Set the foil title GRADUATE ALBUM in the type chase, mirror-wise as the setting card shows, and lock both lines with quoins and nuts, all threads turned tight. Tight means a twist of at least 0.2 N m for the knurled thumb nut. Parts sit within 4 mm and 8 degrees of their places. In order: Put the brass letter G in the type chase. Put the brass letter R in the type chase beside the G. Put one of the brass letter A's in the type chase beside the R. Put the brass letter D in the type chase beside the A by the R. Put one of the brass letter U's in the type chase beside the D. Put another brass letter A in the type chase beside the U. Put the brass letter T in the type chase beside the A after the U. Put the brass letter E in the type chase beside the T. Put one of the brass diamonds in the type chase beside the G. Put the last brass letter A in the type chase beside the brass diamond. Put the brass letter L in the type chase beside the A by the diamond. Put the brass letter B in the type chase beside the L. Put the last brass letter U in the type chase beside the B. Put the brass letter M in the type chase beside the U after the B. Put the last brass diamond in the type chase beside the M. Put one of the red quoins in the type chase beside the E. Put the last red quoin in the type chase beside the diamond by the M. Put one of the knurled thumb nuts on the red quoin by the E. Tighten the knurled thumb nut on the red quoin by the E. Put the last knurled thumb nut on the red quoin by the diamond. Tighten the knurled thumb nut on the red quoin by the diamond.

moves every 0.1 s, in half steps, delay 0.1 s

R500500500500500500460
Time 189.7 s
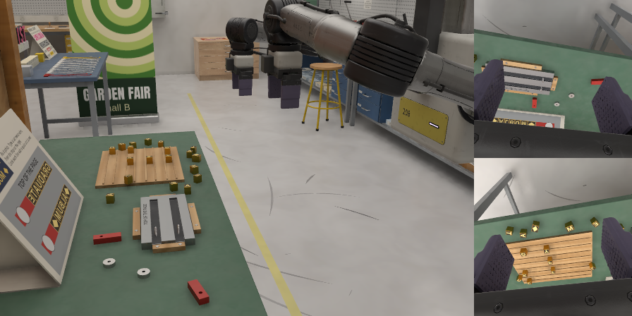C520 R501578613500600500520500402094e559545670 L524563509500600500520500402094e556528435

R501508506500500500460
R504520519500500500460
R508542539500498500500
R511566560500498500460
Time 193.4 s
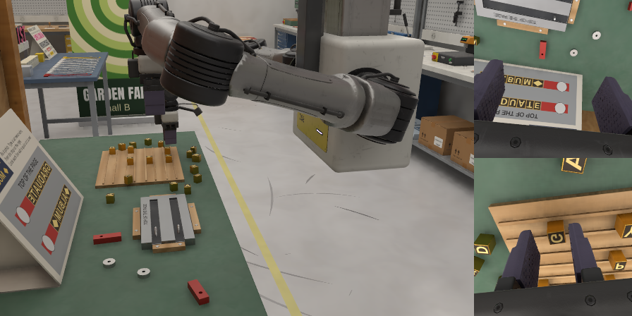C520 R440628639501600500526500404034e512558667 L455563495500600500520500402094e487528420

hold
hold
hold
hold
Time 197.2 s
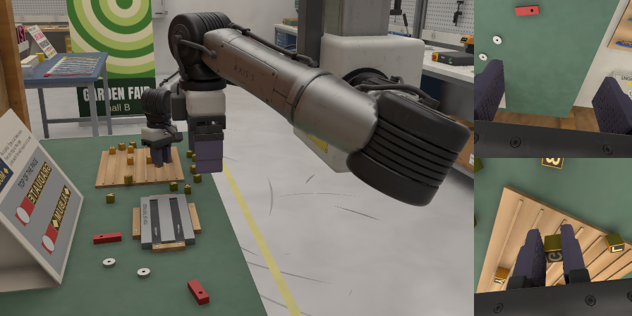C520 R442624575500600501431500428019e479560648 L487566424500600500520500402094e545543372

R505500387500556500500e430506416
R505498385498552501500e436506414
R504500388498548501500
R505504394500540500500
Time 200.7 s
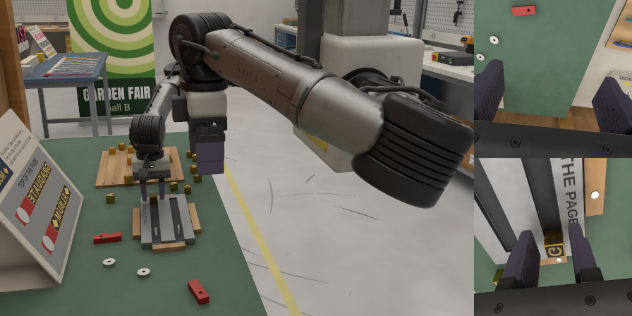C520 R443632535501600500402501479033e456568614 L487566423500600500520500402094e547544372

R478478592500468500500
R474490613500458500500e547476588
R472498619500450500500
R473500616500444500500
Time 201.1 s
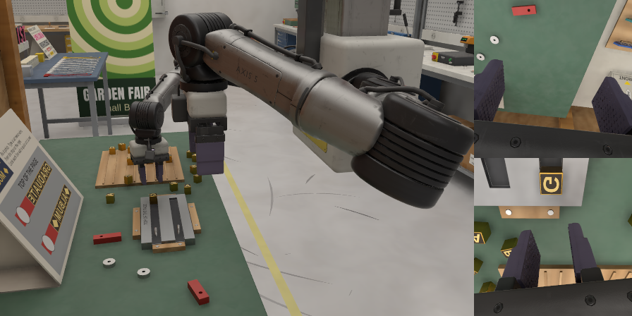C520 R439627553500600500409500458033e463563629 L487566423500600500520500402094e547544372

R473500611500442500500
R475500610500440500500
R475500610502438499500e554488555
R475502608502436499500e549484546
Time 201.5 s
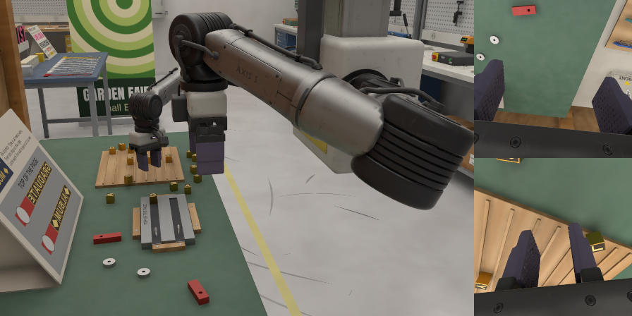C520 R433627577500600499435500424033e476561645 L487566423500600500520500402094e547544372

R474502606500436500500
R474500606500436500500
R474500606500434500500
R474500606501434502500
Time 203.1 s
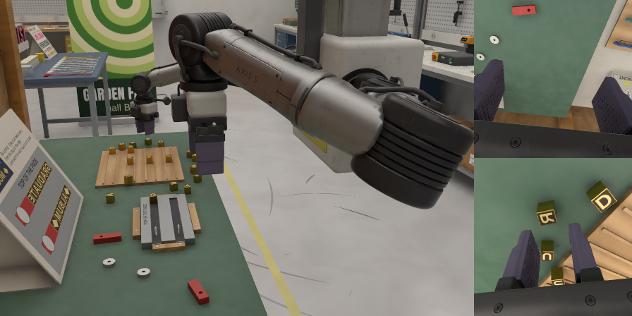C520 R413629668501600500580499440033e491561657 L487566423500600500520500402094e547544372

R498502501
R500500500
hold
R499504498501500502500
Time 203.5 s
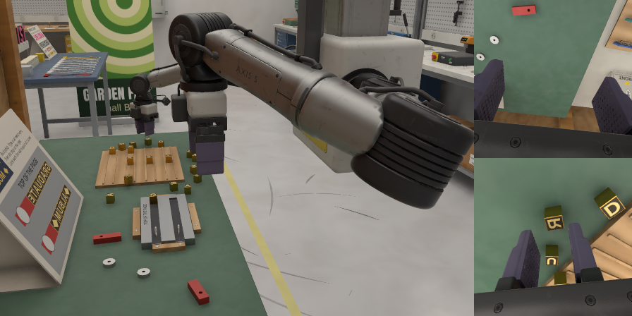C520 R413629669501600500581499441033e490562656 L487566423500600500520500402094e547544372

R500510496
R501520493
R499532494
R500534496501498502500
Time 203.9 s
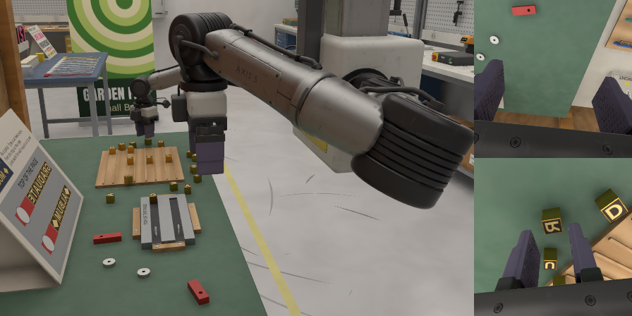C520 R413632668500600500581500441033e490562656 L487566423500600500520500402094e547544372

R501526497
R500514500
hold
hold
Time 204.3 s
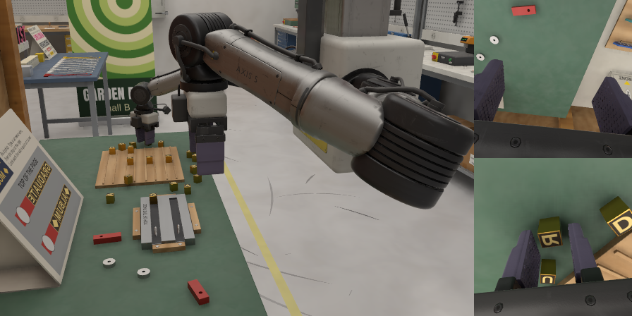C520 R412637667500600501582501442033e489565655 L487566423500600500520500402094e547544372

hold
hold
R501500502500500500477
hold
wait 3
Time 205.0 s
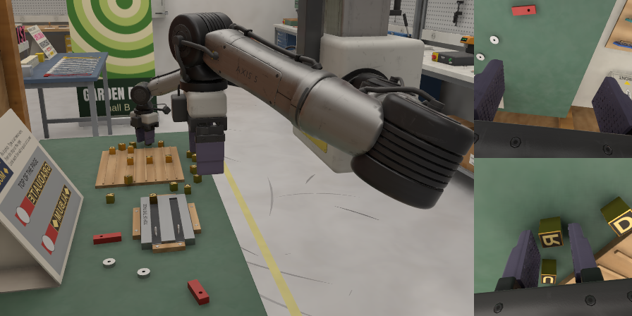C520 R412637668500600501582501442033e489565655 L487566423500600500520500402094e547544372

hold
hold
hold
R500490500
R500474500
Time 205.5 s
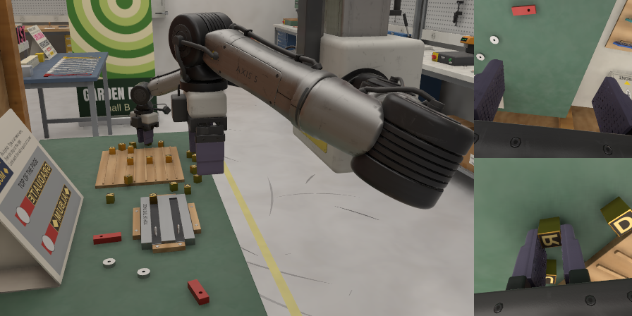C520 R413637668500600501582501442019e489564655 L487566423500600500520500402094e547544372

R501454493
R504440482500498500500e517472514
R510446453499494498500
R521466410499488498500
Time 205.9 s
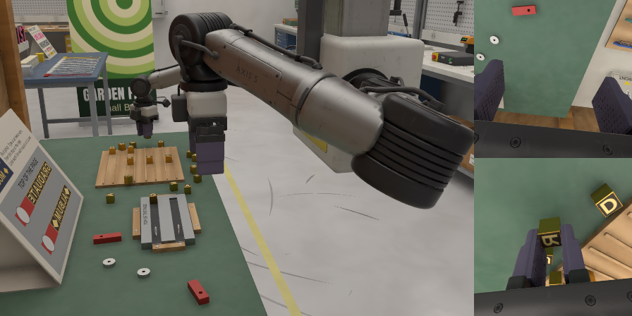C520 R413628666499600501582501442019e492561657 L487566423500600500520500402094e547544372

R527486377500484500500
R533496362498480501500
R534500360497478499500
R534500360499476498500e484492493
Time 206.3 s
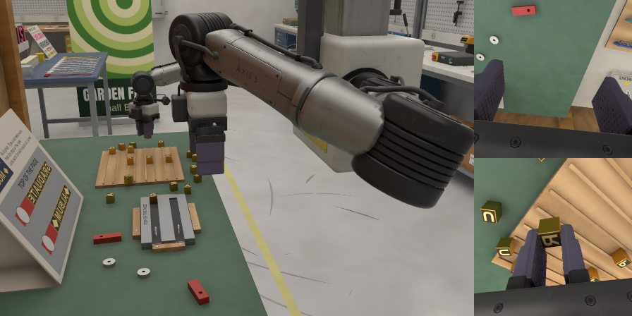C520 R419624639499600501589501454019e496559660 L487566423500600500520500402094e547544372

R533500358499474498500
R531500359497472499500
R534502360499470498500
R534500360499470498500
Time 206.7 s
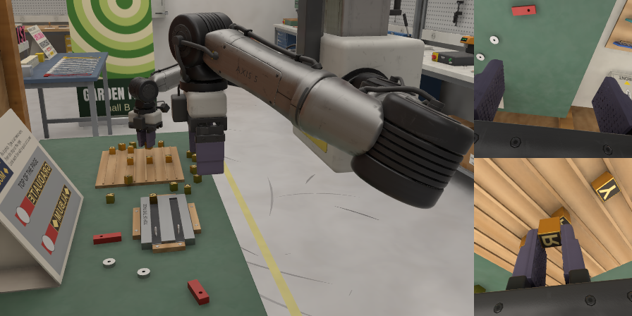C520 R425624612499600500595501469019e491558657 L487566423500600500520500402094e547544372

R532500361499472498500e439500452
R531500359499472498500e434500443
R533500358497472499500e430504432
R534500360497474499500e428502421
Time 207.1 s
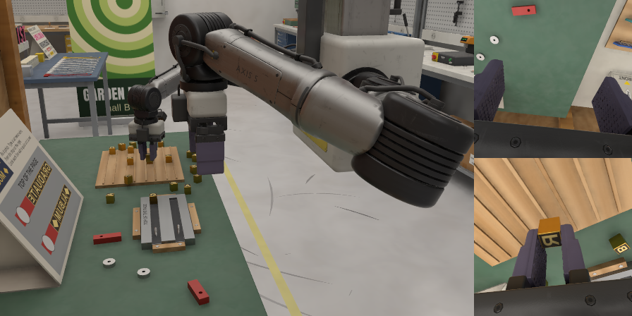C520 R432624582500600500600500491019e478559647 L487566423500600500520500402094e547543372

R532498361500474500500
R532498361500476500500
R534502364500480500500
R530504373500484500500e447506397
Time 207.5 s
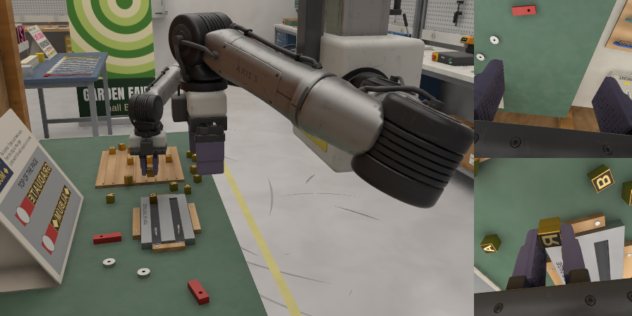C520 R439624552500600500600500510019e462560628 L487566423500600500520500402094e547544372

R524510399499488498500e461508410
R516516438497492499500e478508441
R508516473498496501500e492510473
R502508492
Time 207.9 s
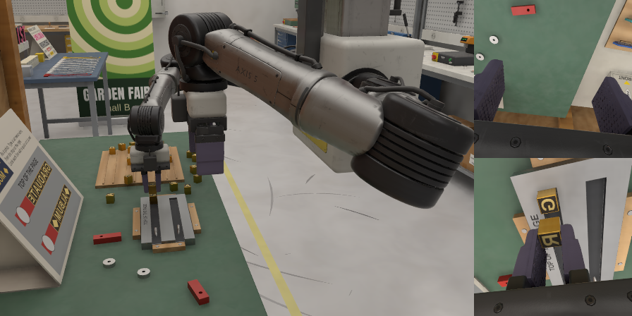C520 R444626529500600500598500520019e453562608 L487566423500600500520500402094e547544372

hold
R498500501
hold
hold
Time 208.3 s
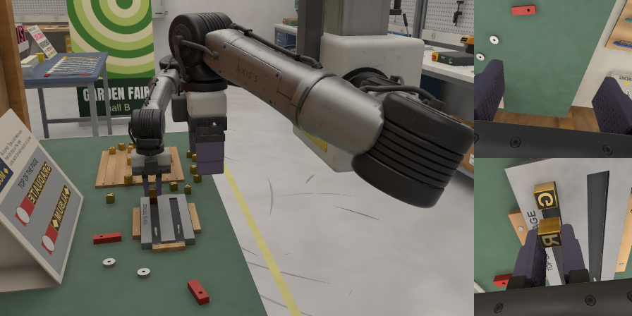C520 R444627529500600500598500520019e453563608 L487566423500600500520500402094e547544372

R499500503
R498502505502498499500
R498510505
R499520503
R500524500
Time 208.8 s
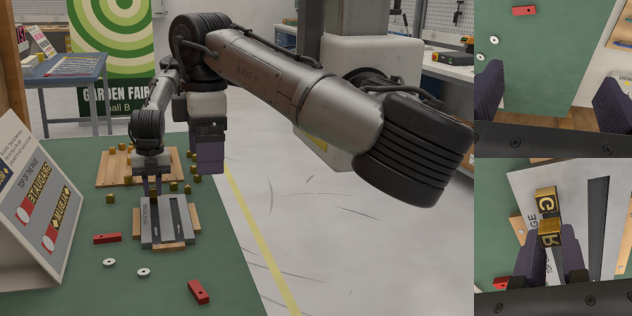C520 R444628529501600500598499521019e453563608 L487566423500600500520500402094e547544372

R500522500
R500518500
R501514502
R499510503
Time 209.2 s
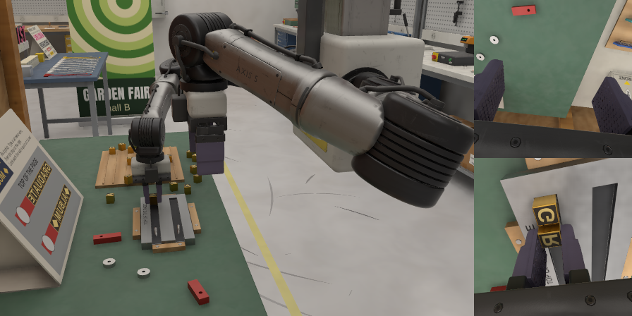C520 R444633530501600500598499521019e454566608 L487566423500600500520500402094e547544372

R499506503
R498502505
R498502505
hold
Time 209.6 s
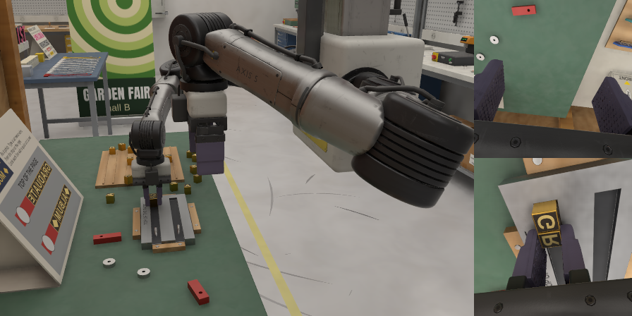C520 R444634530501600500598500521019e454567609 L487566423500600500520500402094e547544372

hold
R500500504500500500514
hold
hold
hold
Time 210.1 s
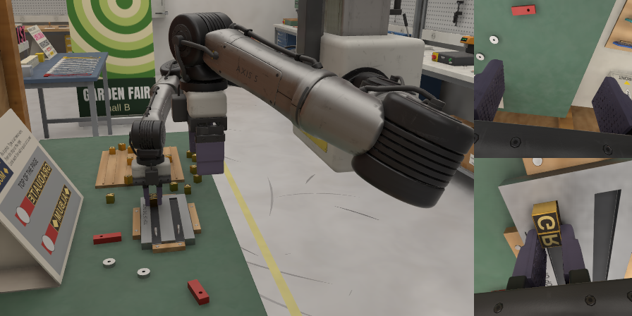C520 R444634530500600500598500521019e454567609 L487566423500600500520500402094e547544372

hold
hold
R499498498
R499488498
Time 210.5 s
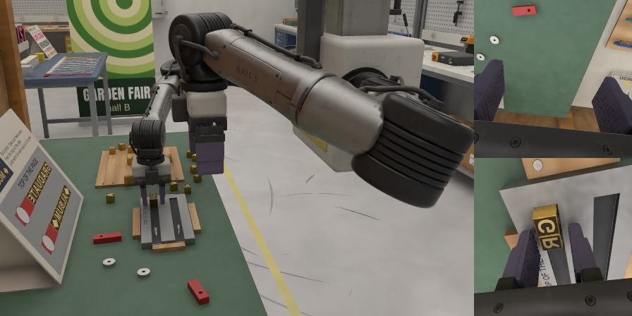C520 R444634531500600500598500521033e454567609 L487566423500600500520500402094e547544372

R494474501
R470468512500504500500
R441468522500508500500
R412480531500512500500
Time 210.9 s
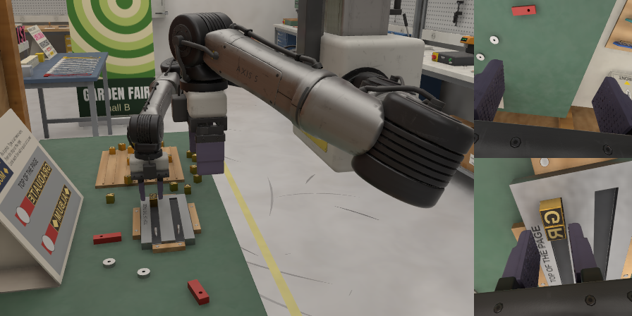C520 R441630532500600500598500520033e454564610 L487566423500600500520500402094e547544372

R394492536501514502500e500488504
R394502536501514502500
R409504530500512500500
R439510523500508500500
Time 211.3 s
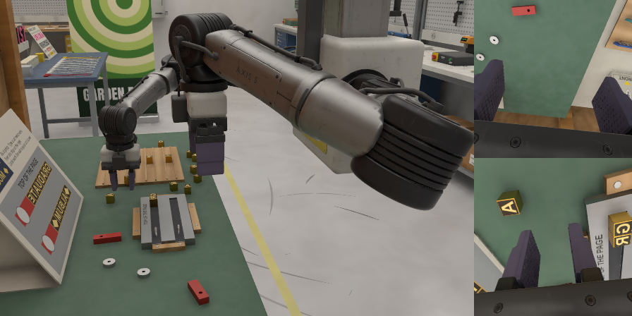C520 R421627539500600500599500510033e454563611 L487566423500600500520500402094e546544372

R466514512
R486510503
hold
R500500500
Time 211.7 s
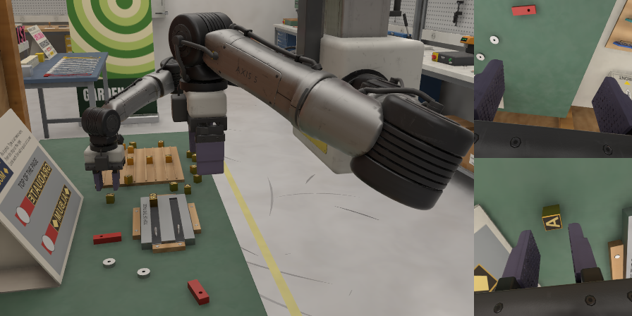C520 R412629542500600500600500507033e454564609 L487566423500600500520500402094e546544372

hold
hold
R502506499
R502516499
R503528496500498500500
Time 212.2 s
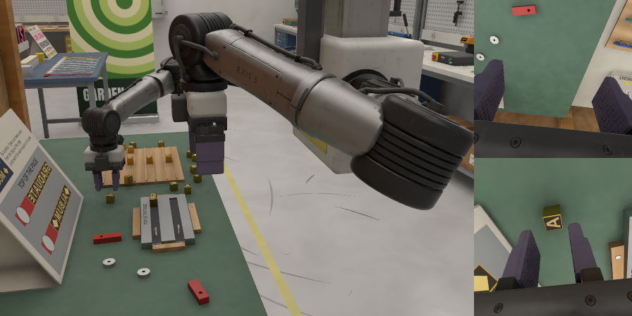C520 R412630542500600500600500507033e454564609 L487566423500600500520500402094e546544372

R503534496
R503530496
R502520499
R500510500
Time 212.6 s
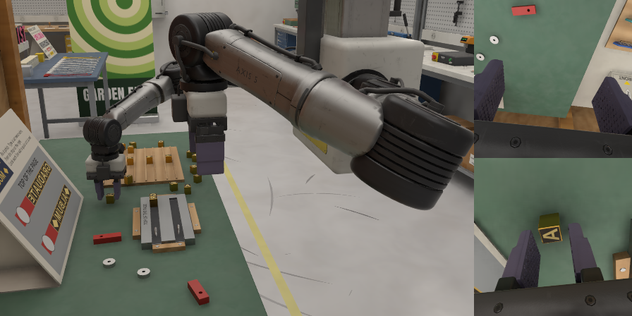C520 R412636541500600500600500508033e454568608 L487566423500600500520500402094e546544372

hold
hold
hold
R500500500500500500477
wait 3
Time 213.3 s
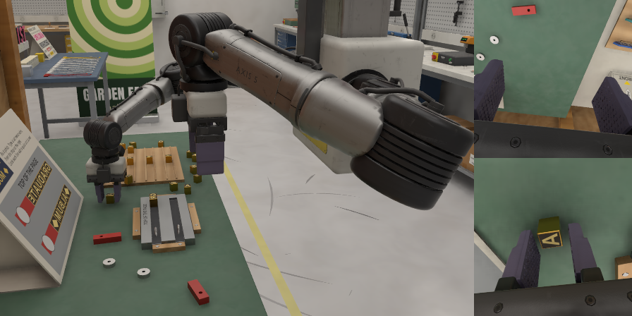C520 R412637541500600500600500508033e454569608 L487566423500600500520500402094e546544372

hold
hold
hold
hold
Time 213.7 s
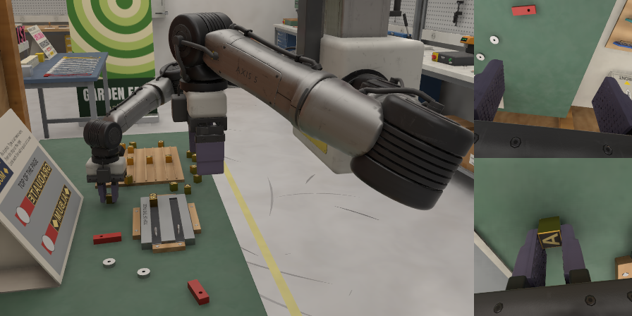C520 R412637541500600500600500508019e454569608 L487566423500600500520500402094e546544372

R500490500
R500472500e499480503
R506452499500498500500e499468507
R518438492
R551446476500494500500
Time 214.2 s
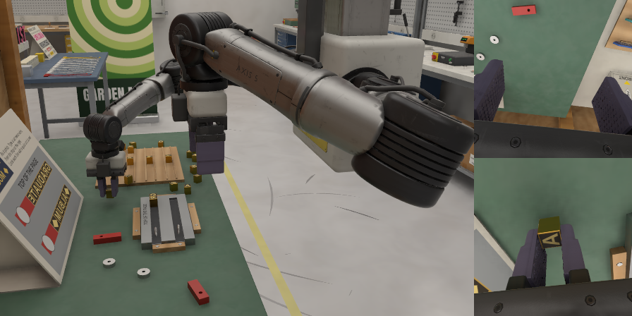C520 R413632541500600500600500508019e454565609 L487566423500600500520500402094e547544372

R591468454500490500500
R616490442500486500500
R622502439499486498500e493500479
R601510451501488497500e491502471
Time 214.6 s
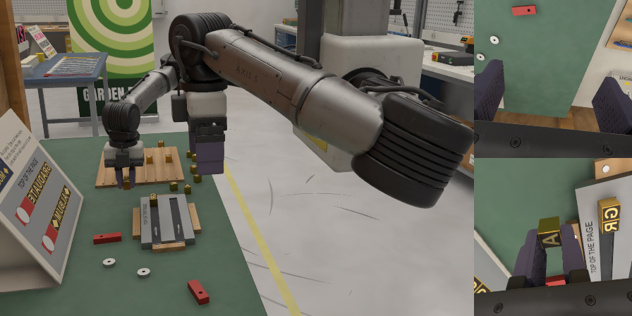C520 R430624533499600500599501515019e454561609 L487566423500600500520500402094e547544372

R563518469
R532518484
hold
R502502499500498500500
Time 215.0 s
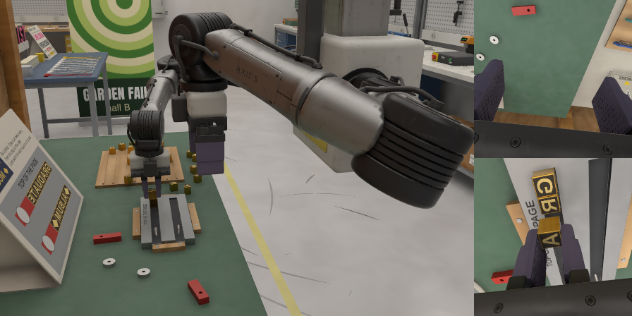C520 R445627525500600501598500520019e452563604 L487566423500600500520500402094e547544372

hold
hold
R499508498498500501500
R499518498
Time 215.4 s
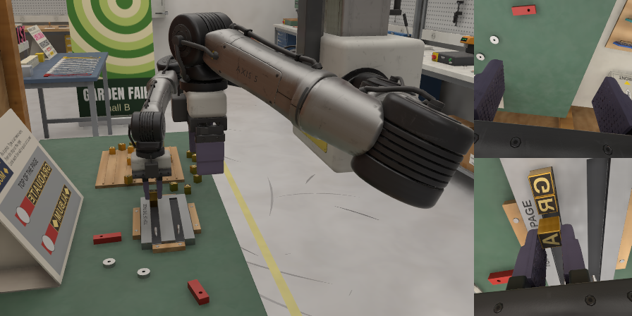C520 R445627525500600501598500521019e452563604 L487566423500600500520500402094e547544372

R499524498
R501522497
R500518500
R499514503
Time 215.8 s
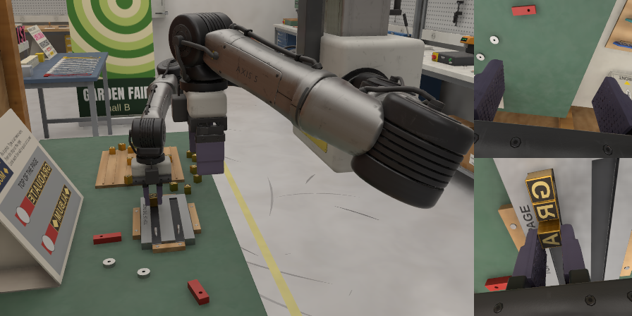C520 R445632525500600500598500521019e452566604 L487566423500600500520500402094e547544372

R497510504
R497506504
R498502505
R498500505
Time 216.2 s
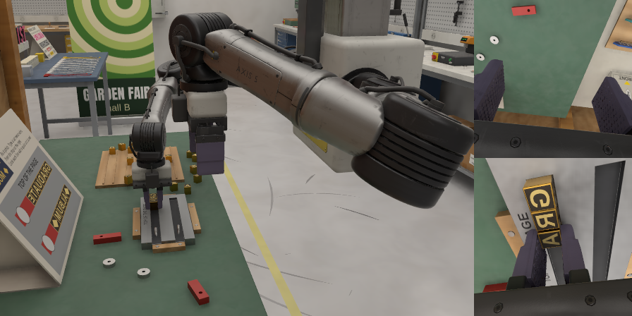C520 R445634525500600500598500521019e452567604 L487566423500600500520500402094e547544372

hold
hold
R499500503500500500514
hold
hold
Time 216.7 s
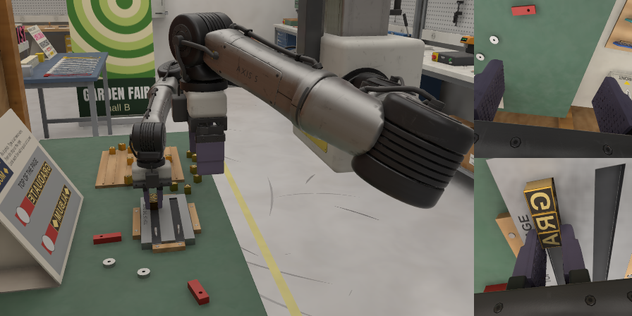C520 R445634526500600499598500521019e453567605 L487566423500600500520500402094e547544372

hold
hold
hold
R500492500
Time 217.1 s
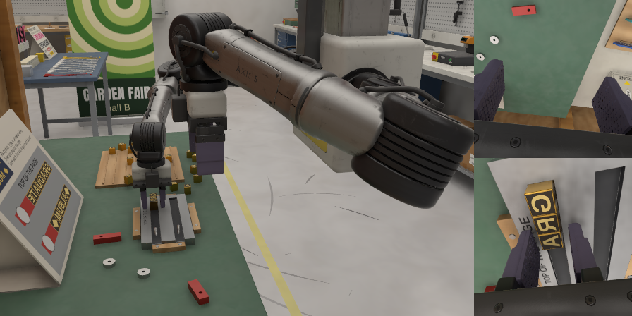C520 R445634526500600499598500521033e453567605 L487566423500600500520500402094e547544372

R500476504500502500500
R495466528500508500500
R490468568500518500500
R489478603500528500500e536480592
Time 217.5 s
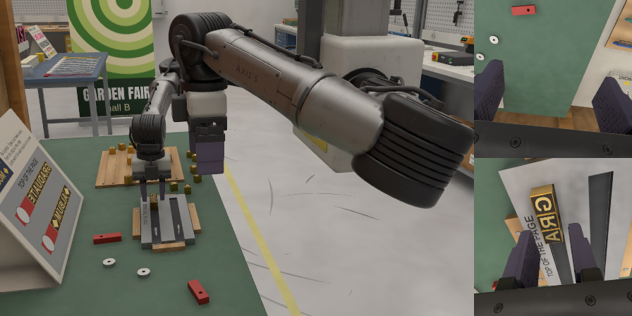C520 R444628533500600499599500514033e455564612 L487566422500600500520500402094e547544372

R489490623502538499500e549480608
R485498630502544499500
R485502630500548500500
R486502627500550500500
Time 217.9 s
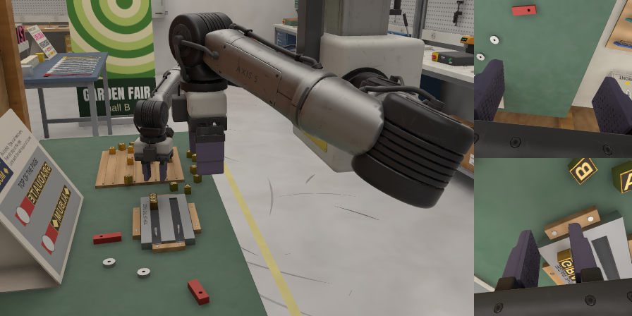C520 R441627556500600500599500487033e464561629 L487566423500600500520500402094e547544372

R487500624502552499500
R486498622502556499500
R486500622500556500500e574490566
R486500622500556500500e571490557
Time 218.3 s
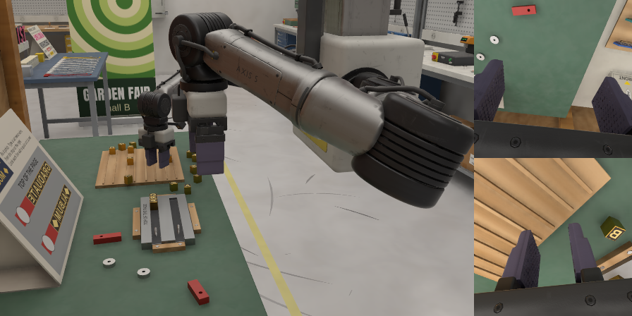C520 R439627583500600500586500449033e480561648 L487566423500600500520500402094e547544372

R485500621500556500500e570492550
R485500621502556499500e566494544
R485500621502556499500e558496534
R486500622502554499500e553496530
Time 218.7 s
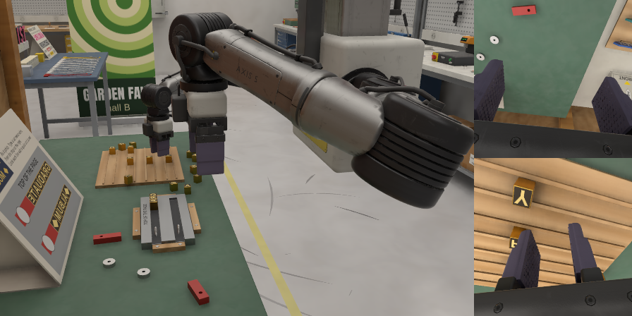C520 R436627610500600500557500418033e495559659 L487566423500600500520500402094e547544372

R487500624501552502500
R486500627501550502500
R484500628500546500500
R485500625500542500500
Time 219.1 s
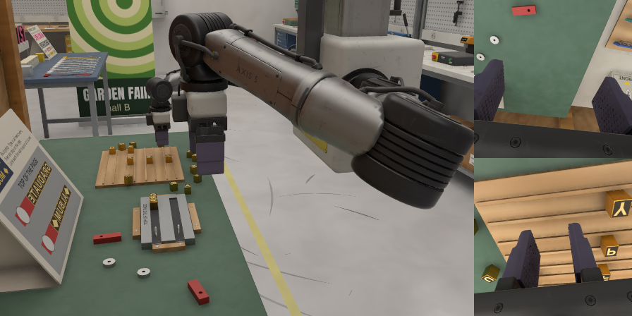C520 R433627637500600500522500402033e506559665 L487566423500600500520500402094e547544372

R485502621502536499500
R488506598503526501500
R493512561501516502500
R496512530500508500500
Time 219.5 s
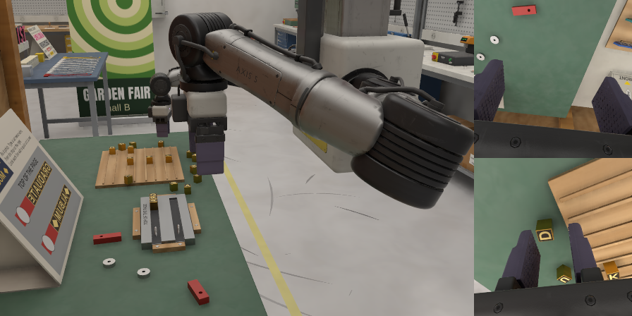C520 R431628661500600500498500400033e509559666 L487566423500600500520500402094e547544372

R497506511
hold
hold
hold
hold
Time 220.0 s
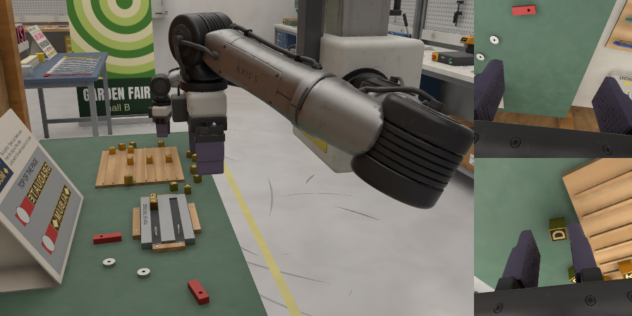C520 R430629663501600500496500400033e508559666 L487566423500600500520500402094e547544372

R501508497
R502516495
R501528493501498502500
R501534493
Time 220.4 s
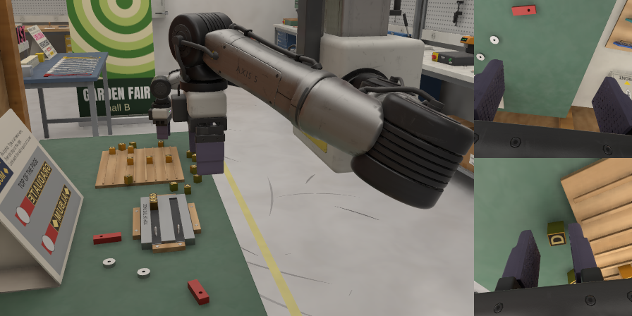C520 R430633662500600500496500400033e508560665 L487566423500600500520500402094e547544372

R501530497
R500522500
hold
hold
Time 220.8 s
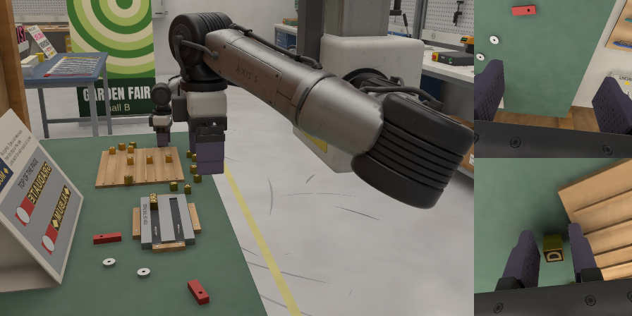C520 R430637662500600500497500400033e506561665 L487566423500600500520500402094e547544372

hold
R500500500500500500477
hold
hold
hold
